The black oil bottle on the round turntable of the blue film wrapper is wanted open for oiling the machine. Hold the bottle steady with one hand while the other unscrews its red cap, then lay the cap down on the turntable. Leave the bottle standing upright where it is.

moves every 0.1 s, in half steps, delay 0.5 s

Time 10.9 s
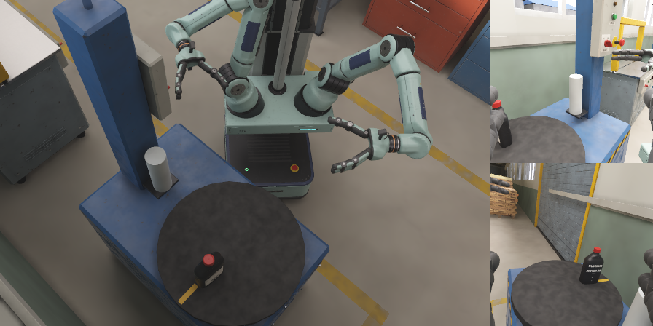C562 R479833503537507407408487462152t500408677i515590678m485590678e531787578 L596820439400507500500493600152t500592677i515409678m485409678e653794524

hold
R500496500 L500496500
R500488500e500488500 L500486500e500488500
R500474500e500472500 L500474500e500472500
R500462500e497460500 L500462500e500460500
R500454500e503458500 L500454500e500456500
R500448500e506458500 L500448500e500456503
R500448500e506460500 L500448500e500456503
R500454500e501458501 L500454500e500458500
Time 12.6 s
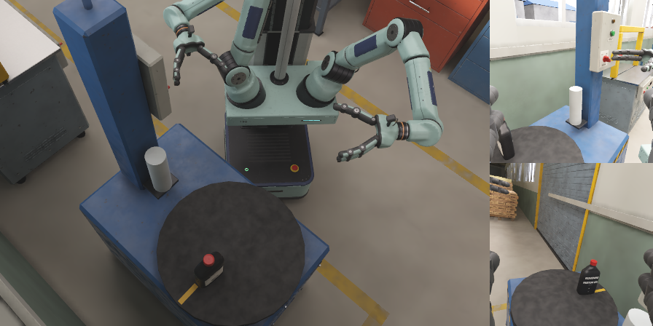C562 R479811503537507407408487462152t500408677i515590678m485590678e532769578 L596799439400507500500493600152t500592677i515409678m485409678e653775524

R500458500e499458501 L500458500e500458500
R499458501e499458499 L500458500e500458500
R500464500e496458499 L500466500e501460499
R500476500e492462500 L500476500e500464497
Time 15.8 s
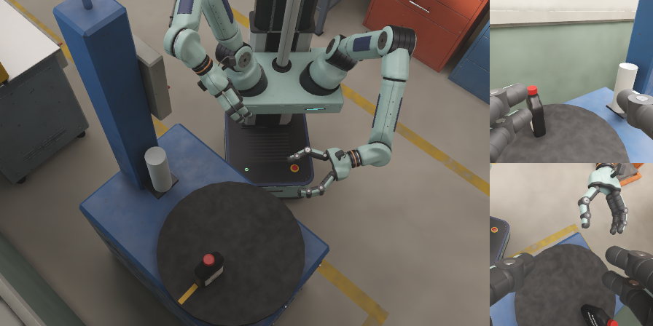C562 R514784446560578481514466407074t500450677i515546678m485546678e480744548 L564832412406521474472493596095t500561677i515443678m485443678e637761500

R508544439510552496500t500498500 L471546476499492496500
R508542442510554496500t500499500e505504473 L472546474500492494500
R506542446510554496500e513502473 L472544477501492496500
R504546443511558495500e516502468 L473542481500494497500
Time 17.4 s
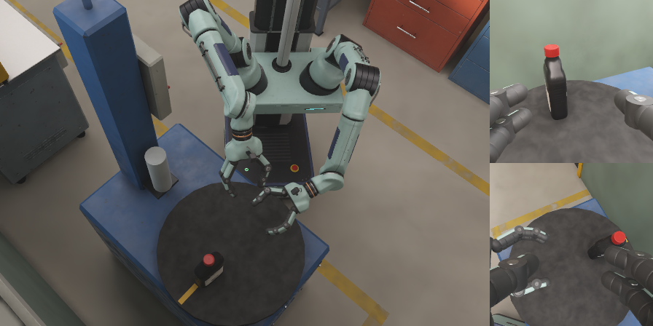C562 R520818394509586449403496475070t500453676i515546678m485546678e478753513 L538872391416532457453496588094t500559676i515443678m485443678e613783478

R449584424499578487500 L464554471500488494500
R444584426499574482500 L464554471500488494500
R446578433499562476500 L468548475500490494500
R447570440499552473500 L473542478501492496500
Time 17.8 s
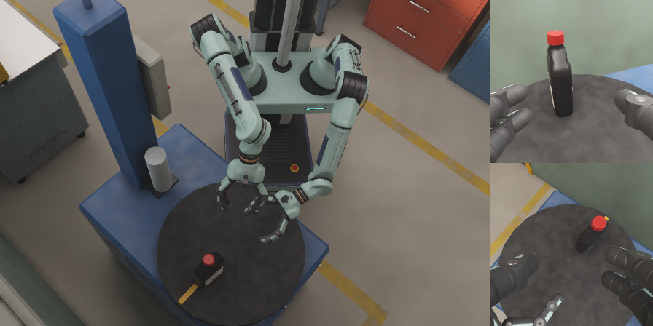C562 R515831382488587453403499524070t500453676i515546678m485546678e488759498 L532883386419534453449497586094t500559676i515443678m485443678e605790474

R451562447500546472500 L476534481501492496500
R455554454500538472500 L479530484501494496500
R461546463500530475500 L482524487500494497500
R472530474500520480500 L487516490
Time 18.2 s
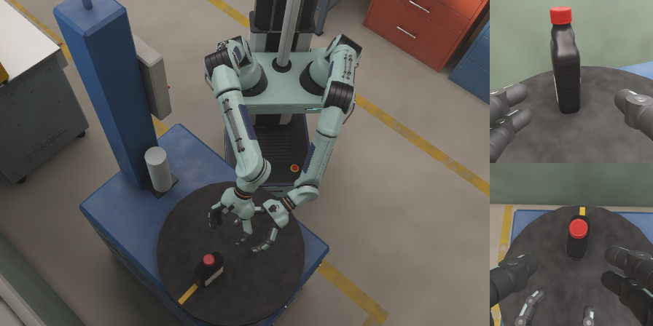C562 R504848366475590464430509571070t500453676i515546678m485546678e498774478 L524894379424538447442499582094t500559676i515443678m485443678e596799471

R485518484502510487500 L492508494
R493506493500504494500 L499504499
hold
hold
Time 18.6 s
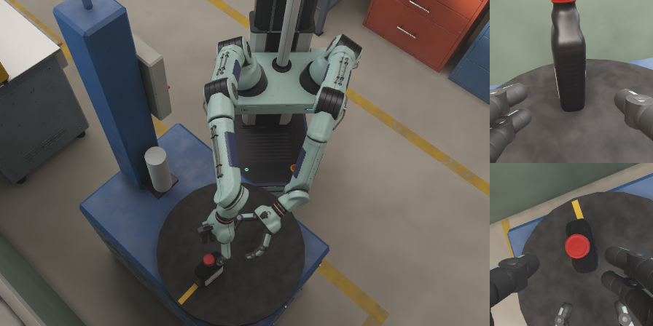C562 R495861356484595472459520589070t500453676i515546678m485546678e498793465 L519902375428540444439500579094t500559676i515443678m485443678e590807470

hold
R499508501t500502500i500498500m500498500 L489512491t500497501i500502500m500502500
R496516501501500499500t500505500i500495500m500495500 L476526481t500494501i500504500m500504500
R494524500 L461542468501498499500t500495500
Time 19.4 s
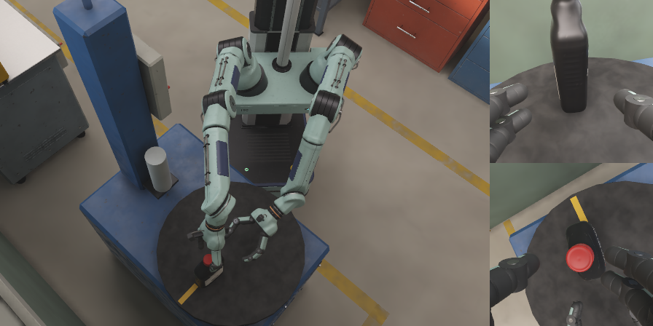C562 R491866353490596473468522592069t500454676i515545678m485545678e496803460 L516905373429540443438500578092t500558677i515443678m485443678e587811470

R500524500t500505500i500495500m500495500 L455518463t500495500i500505500m500505500
R500516500t500505500i500495500m500495500 L467510468t500495500i500505500m500505500
R501510501501500499500t500505500i500495500m500495500 L476504478t500495500i500505500m500505500
R501506501t500505500i500495500m500495500 L486500488t500495500i500505500m500505500
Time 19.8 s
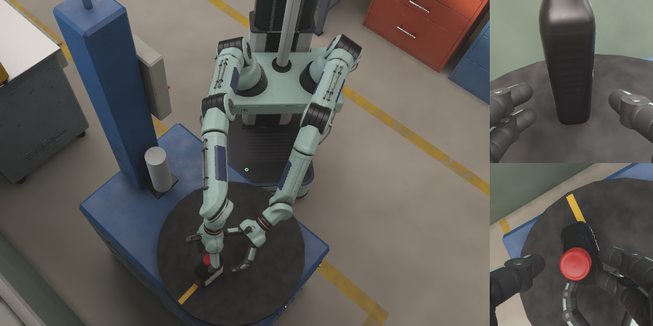C562 R490872353491596475468521592056t500460676i515539678m485539678e496806459 L506915365429541443437500578081t500552677i515449678m485449678e583827468

Rt500505500i500495500m500495500 L494500494t500495500i500505500m500505500
R500500500t500505500i500495500m500495500 Lt500495500i500505500m500505500
Rt500499500i500495500m500495500 Lt500495500i500505500m500505500
Rt500499500i500495500m500501500 Lt500495500i500506500m500506500
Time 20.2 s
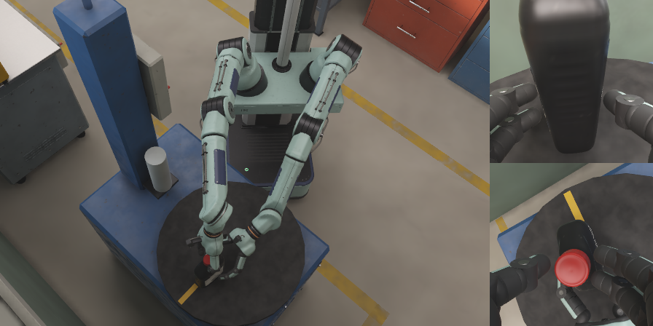C562 R491877353491597476468520593044t500466677i515533678m485533678e495809458 L497918358429542443437500578069t500546677i515454678m485454678e579845468

Ri500495500m500501500 Lt500495500i500506500m500506500
Ri500495500 Lt500500499i500501500m500506500
Rt500511497i500493498m500491498 Lt500488497i500509498m500508498
R500500500t500518494i500488496m500485496 Lt500476493i500517495m500516495
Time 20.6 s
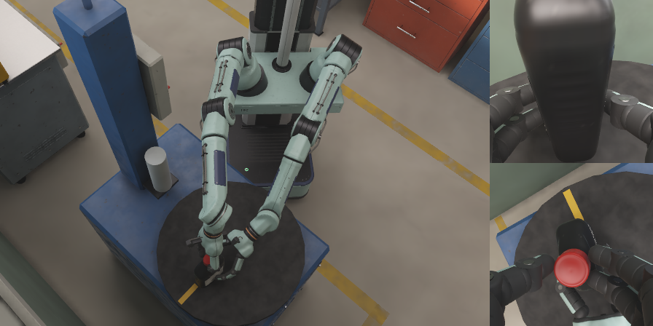C562 R491877353492597477468519593035t500471677i515527678m485528678e496810458 L496918357429541443437500578058t500540677i515460678m485460678e578850469

Rt500516495i500489496m500487497 Lt500466489i500525493m500523493
Rt500517494i500487495m500486496 Lt500468489i500524493m500523493
Rt500520493i500485495m500483495 L500498500t500468489i500525493m500524493
hold
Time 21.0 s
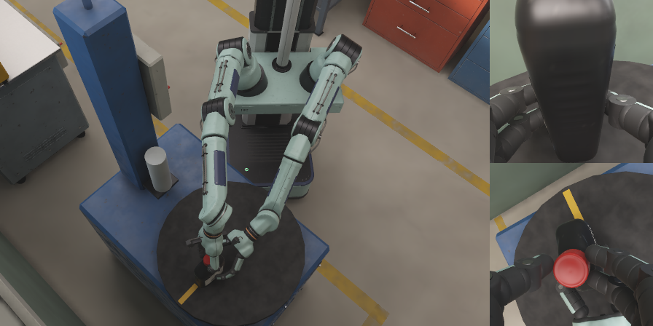C562 R491877353492597477468519593034t500469677i515524678m485529678e496810458 L496918357429541443437500578053t500539677i515463679m485464679e578850469

Rt500521493i500485495m500483495
hold
R500496500 L500496503
hold
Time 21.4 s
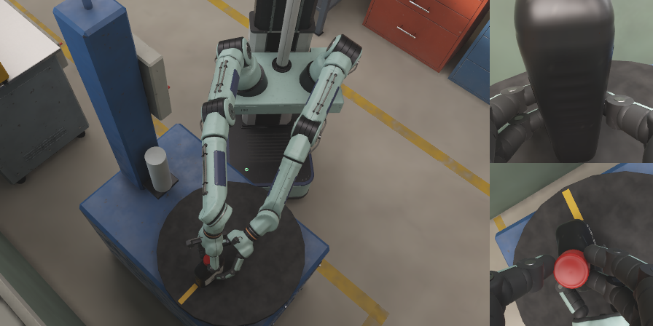C562 R491878353492597477468519593030t500472676i515522677m485526678e496810458 L496918357429541443437500578048t500536676i515464678m485465678e578850469

hold
hold
R499496499499490501500
R499496499499478501500
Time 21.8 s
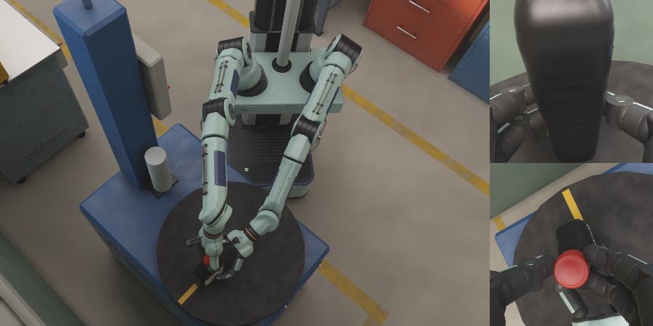C562 R491878353492597477468519593029t500472676i515522677m485526678e496810458 L496918357429541442437500578048t500536676i515464678m485465678e578850469

R499496499499468499500t500522491i500483494m500481494
R499496499499462499500t500525490i500481493m500479493
R500496500497458500500t500528488i500479492m500477492
R500496500499456501500t500529487i500478491m500476491
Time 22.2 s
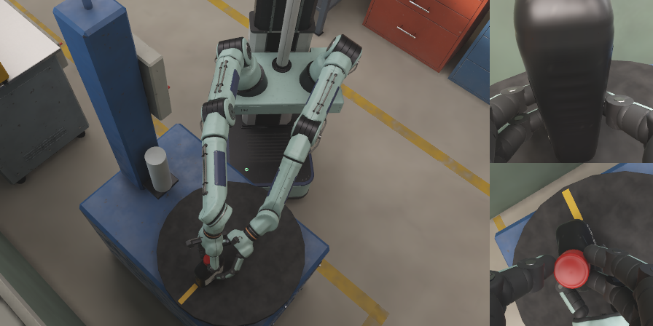C562 R491878353492597477467519593029t500472676i515522678m485526678e496810458 L496918357429541442437500578048t500536676i515464678m485465678e578849469

R499496499499456501500
R500496497497458500500
R500496500497472500500
R500496500497486500500
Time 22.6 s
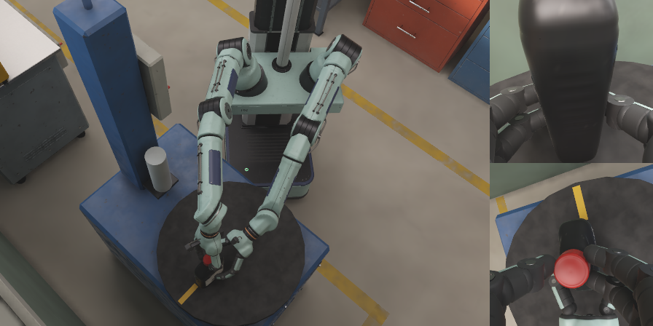C562 R491878353497597476448519583029t500473676i515522677m485526678e493810458 L495918357430541441436500577048t500537677i515465677m485466677e578849469

hold
hold
R501496499497476506500
R501496499496454510500e489504500
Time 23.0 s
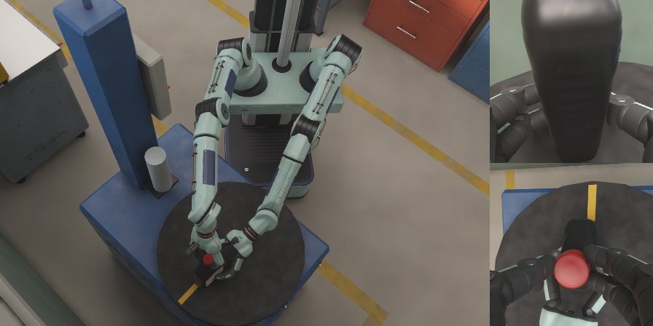C562 R490878353504597476427519566028t500473676i515522677m485526678e491811458 L495918356431541441435500576048t500537677i515466677m485467677e577849469

R501496499496436515500
R501496499495424518500
R503496500494416520500
R501496501494416520500
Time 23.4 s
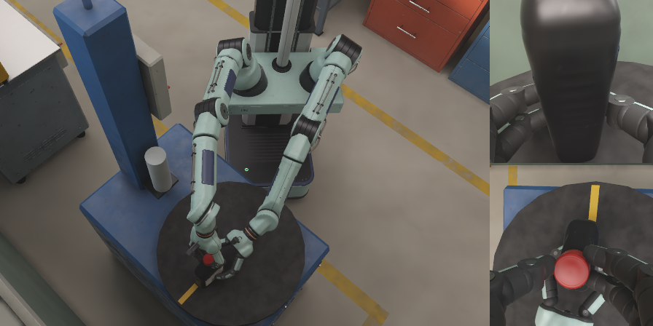C562 R490878353504597476422518560028t500473676i515521677m485526678e490811458 L495918357430541442436500577048t500537677i515465677m485467677e578849469

R499494501495416521500t500526489m500474490
R500496500494416523500
R500496500494416523500t500524490i500475489m500472489
R497494500493416524500
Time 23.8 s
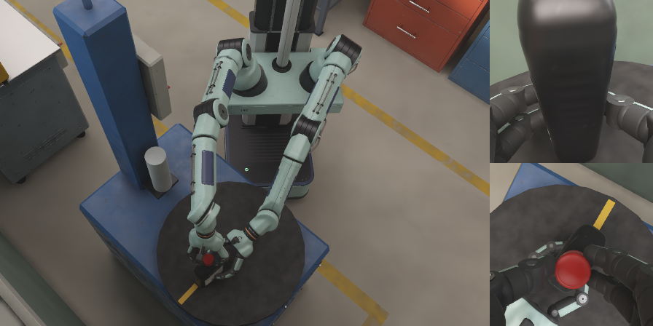C562 R491878353505597476402509519027t500475675i515522678m485527678e490813458 L495918357429541442437500577048t500536676i515465678m485466677e578849469

R497496500493416524500
R496494499493418524500t500522492m500471488e489496503
R497494497491418525500
R496496496491416525500
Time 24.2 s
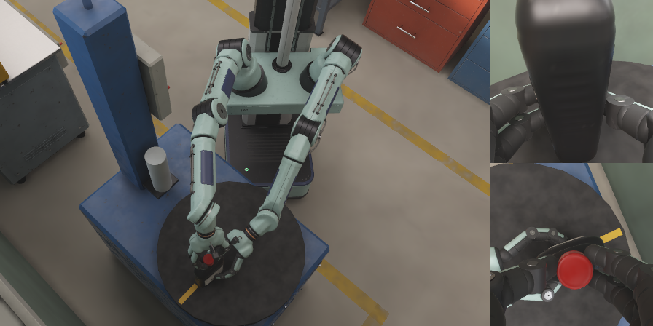C562 R492878353506597477409495458027t500476674i515524679m485528679e489812458 L495918357429541443437500578048t500536676i515465678m485466678e578849469

R496494496490416524500t500520494i500472488m500470487
R497494494490416524500
R497494494490416524500
R499494493488416522500
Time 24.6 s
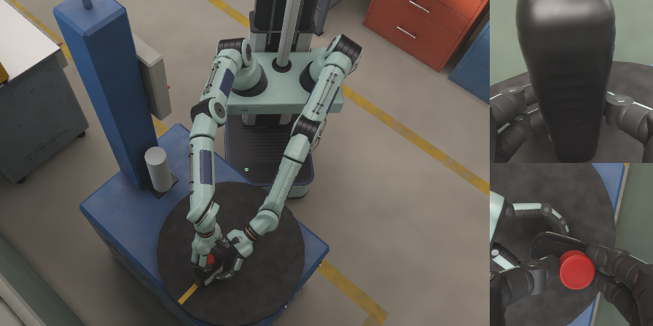C562 R492878354507597478451484414026t500478673i515525679m485529679e488813459 L495918357429541442437500578048t500536676i515464678m485466678e578850469

R497494494487416521500
R497494494488416520500
R499494493490416521500
R500494492490416521500
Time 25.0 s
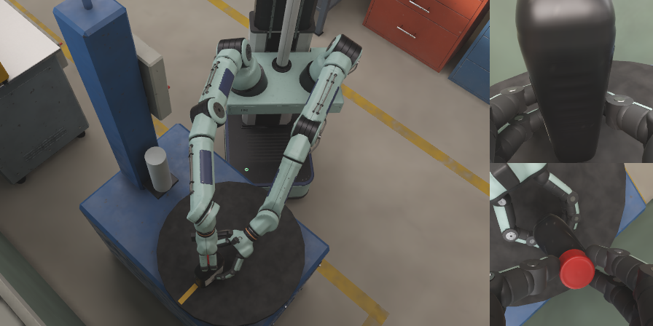C562 R492877355506598479513478403026t500478673i515525679m485529680e487813458 L496918357430541442437500577048t500536676i515464678m485465678e578850469

R500494494490418518500
R499494496491420517500
R499494496491420517500i500476489e482498504
R501494496491420517500
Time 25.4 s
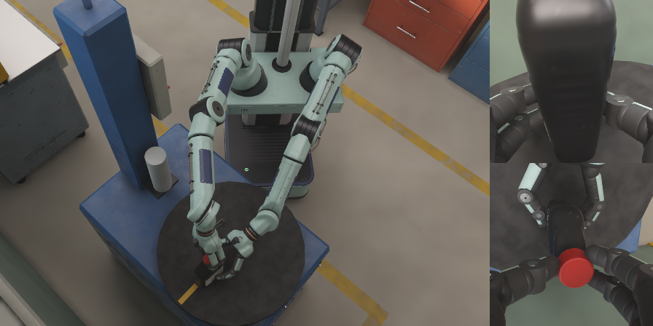C562 R491877355505598479570482431026t500477673i515524679m485528679e487812459 L496918357430541442437501577048t500536676i515464678m485465678e578850469

R500494497493420518500t500525491i500478491
R500494497493420518500
R500494497494420517500
R497496497494420517500t500528489i500480493m500476489
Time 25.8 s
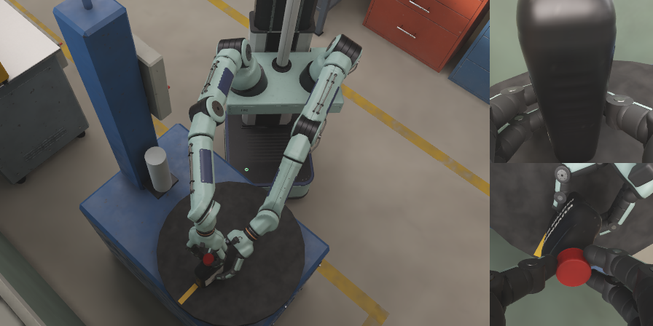C562 R490877355503597478598493484027t500474675i515522677m485526679e486812459 L496918357430541442437501577048t500536676i515464678m485465678e578849469

R499500499496430515500
R499502499498460510500
R500500500499486504500t500527489
Rt500526490i500482493m500478491
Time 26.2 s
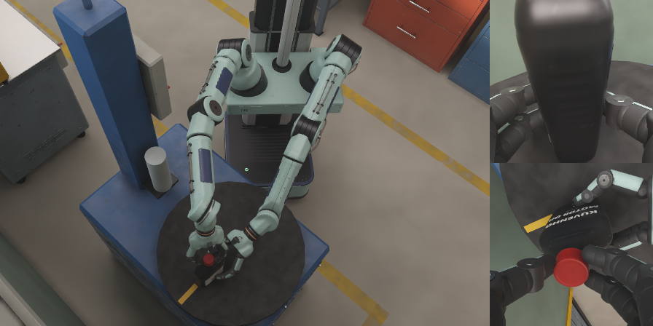C562 R491876354504597476591507542027t500472676i515520676m485524678e485812459 L496918357429541442437500577048t500536676i515464678m485465678e578849469

Rt500528489i500480492m500476490
R500498500
R501492499
R501482499
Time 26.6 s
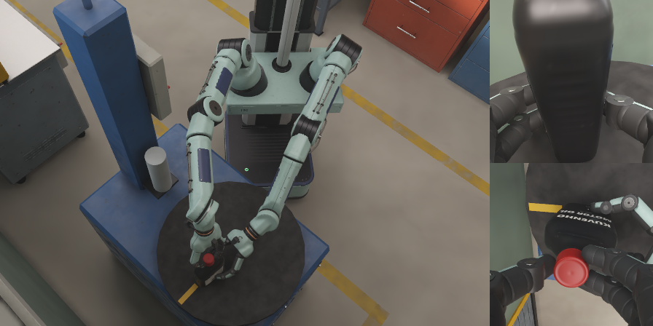C562 R490876354505597476566515573027t500473676i515520677m485524677e485813459 L496918357429541443437499577049t500536676i515464678m485465678e578849469

R500468500
R500464506500502500500
R504472521503504500500i500481492m500477490
R507482538504506499500t500522492i500485494m500481492
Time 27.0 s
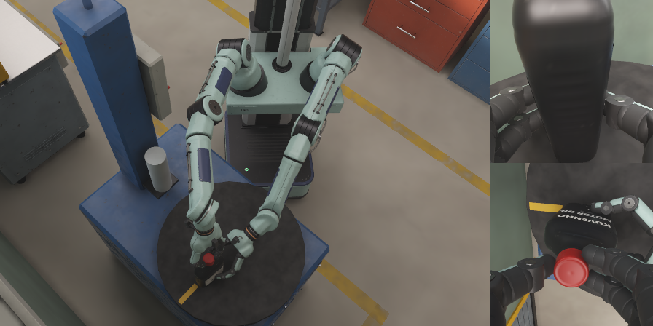C562 R490876354504597476566515574027t500473676i515520677m485524677e485812459 L496918357429541442437500577050t500536676i515463678m485464678e578849469

R508488554504508499500t500519494i500487496m500483494e443444539
R509494564506510497500t500521493i500486495m500482494
R510496568507512499500t500519493i500487495m500483494
R512500575507514499500t500523492i500484494m500480493
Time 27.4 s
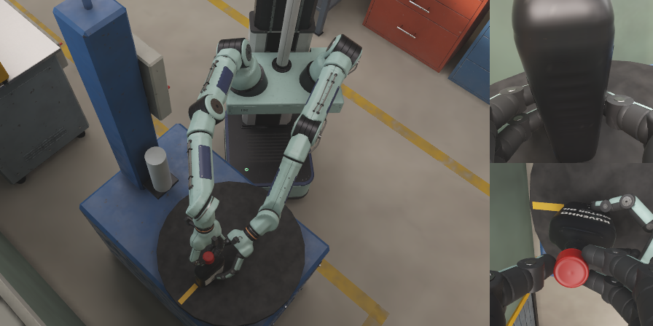C562 R490870355504597476567515573027t500473676i515520677m485524677e486810460 L496918357429541443437500578050t500536676i515463678m485464678e578849469

R514508584509514497500t500521492i500486494m500482493
R513520594510516499500t500527489i500482493m500480494
R500504503501500499500 L496498501
R504504504m500480493 L496500501
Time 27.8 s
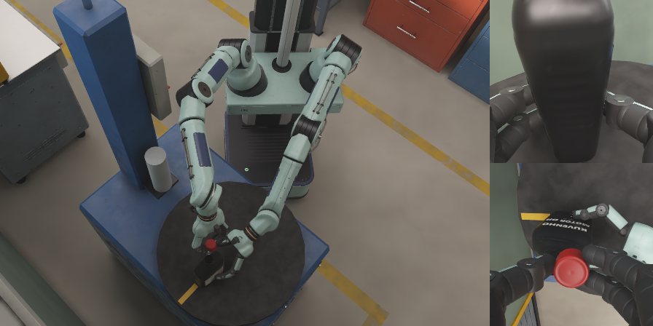C562 R492868368503598480572512568028t500472676i515520677m485524677e474796470 L496918357429541443437500578050t500536676i515463678m485464678e578849469

Rm500479493
hold
hold
R499500499t500521492i500485494m500483494
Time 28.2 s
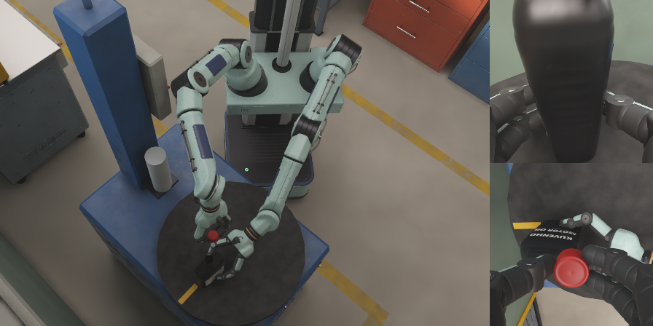C562 R494868372503598481574511566027t500473676i515521677m485525677e472793472 L496918357429541443437500578050t500536676i515463678m485464678e578849469

Rt500520493i500486495e513490502
Re520484503
Re521482505
R501498501e523482503 L501498501
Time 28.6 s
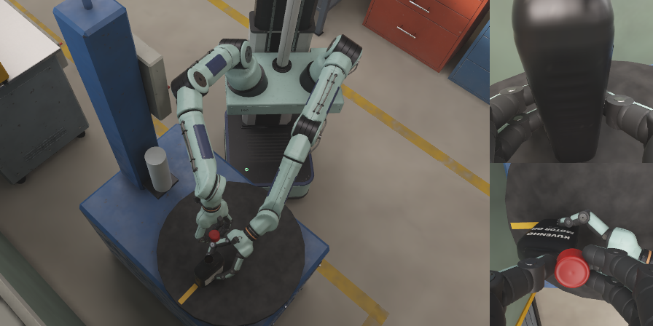C562 R494868373503598481574511566027t500473676i515521677m485525677e472793473 L495918357429541443437500578050t500536676i515463678m485464678e578850469

R500498500e523484503 L503498500
Re524484502
Re524484502
Re523486503
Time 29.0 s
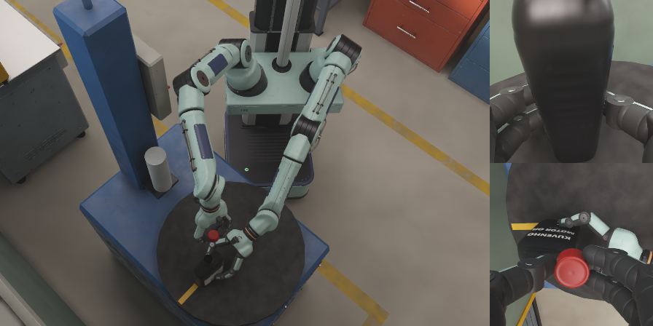C562 R494869373503598481574510566027t500473676i515521677m485525677e475790473 L495918357429541443437500578050t500536676i515463678m485464678e578850469

Re523488503
Re523488503 L499498501
Re524488502
Re524488502
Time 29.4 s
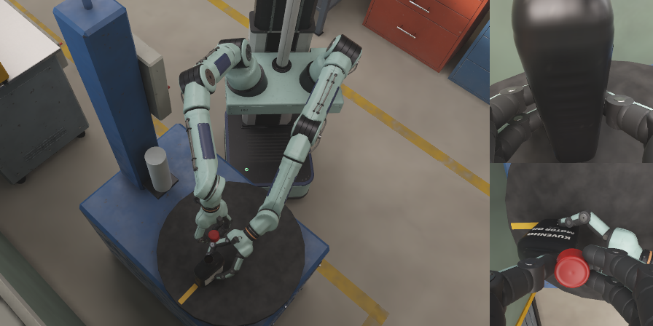C562 R494868373503598481574510566027t500473676i515521677m485525677e479788473 L495918357429541443437500578050t500536676i515463678m485464678e578849469

Re524490502 L500498500
R501500501e525492500
Re523494500
hold
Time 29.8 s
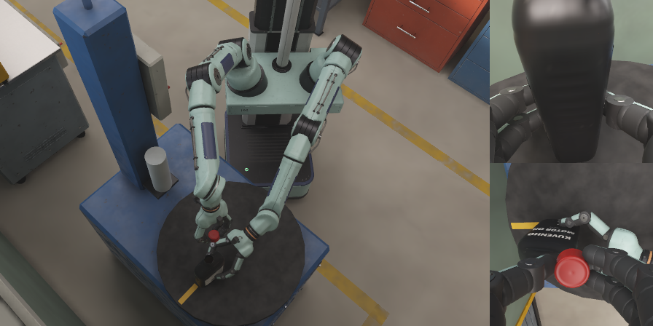C562 R494868373503598481574510566027t500473676i515521677m485525677e484785473 L496918357429541443437500578050t500536676i515463678m485464678e578849469

hold
hold
R503500514500504500500
R507504533503508500500
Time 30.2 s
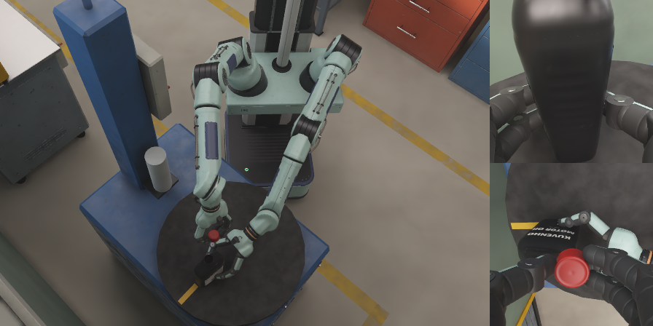C562 R494868373503598481574510566027t500473676i515521677m485525677e489783473 L495918357429541443437500578050t500536676i515463678m485464678e578849469

R513512562506512500500
R517524584507518499500 L500498500
R520538592509520497500
R519550588510522499500t500522491i500483493m500480493
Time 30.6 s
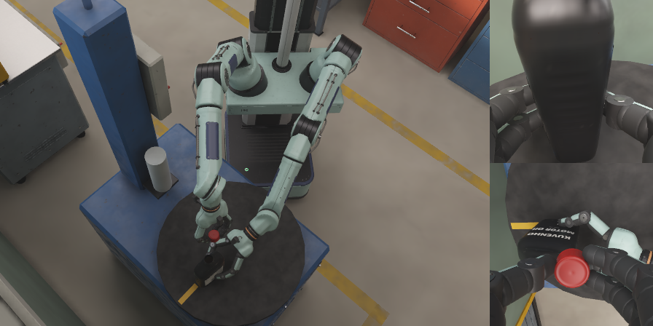C562 R494869373503598481575510566027t500473676i515521677m485525677e490782473 L495918357429541443437500578050t500536676i515463678m485464678e578849469

R516566577510522499500t500521492i500484494m500481494
R515578564510522499500
R509588552511522500500t500520493i500485494m500482494
R509594541511522500500t500519493m500483494e520524472
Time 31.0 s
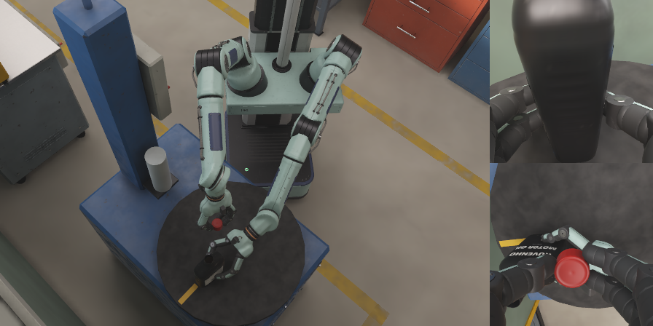C562 R497872387502599484581508558027t500473676i515521677m485525677e490774480 L495918357429541443437500578050t500536676i515463678m485464678e578849469

R508598531510520499500e522536462
R505600523508520500500
R503602517507520502500
R503598511506518500500t500522491i500483493m500480493
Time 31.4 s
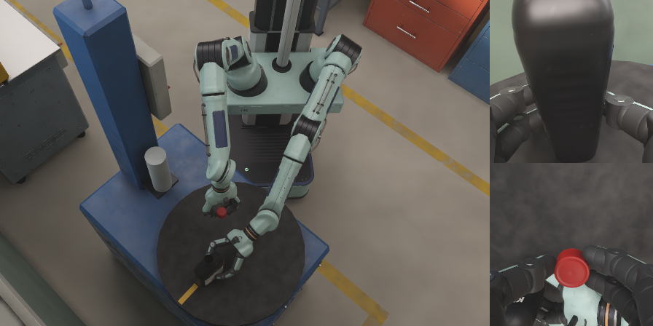C562 R501890404501600492591503542027t500473676i515521677m485525677e491771483 L495918357429541443437500578050t500536676i515463678m485464678e578849469

R503582506503510500500t500525490i500481492m500478492
R500564503t500528488i500479491m500476491
R501542501500500500500
R501526501t500523491i500483493m500479492
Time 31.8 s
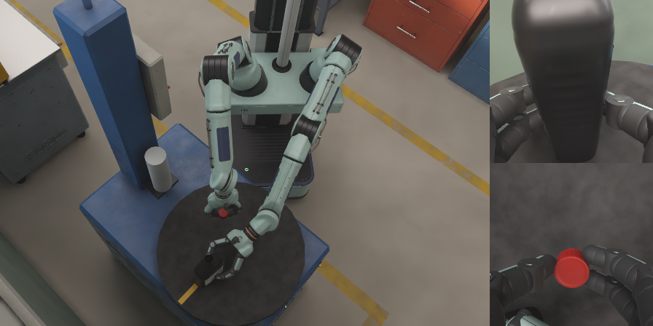C562 R502909409500600498596501530027t500473676i515521677m485525677e495777476 L495918357429541443437500578050t500536676i515463678m485464678e578849469

R500514500t500519494i500486495m500482494
R500506500
R500502500t500519493
hold
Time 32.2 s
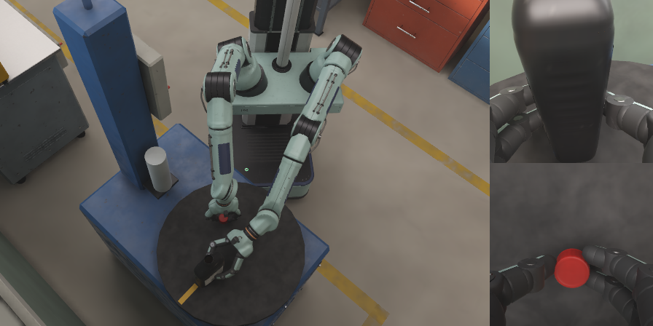C562 R502925410500600500597500523027t500473676i515521677m485525677e497788468 L495918357429541443437500578050t500536676i515463678m485464678e578849469

hold
hold
hold
R501502501
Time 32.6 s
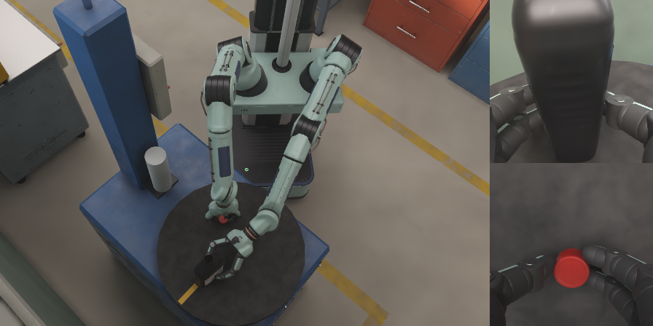C562 R502928410500600500597500523028t500473676i515521677m485525677e497790467 L495918357429541443437500578050t500536676i515463678m485464678e578849469

hold
hold
R500502500500502500500t500516495i500488496m500486496 Lt500476492i500520495m500519495
Rt500505499i500496499m500495499 Lt500492498i500507499m500507499
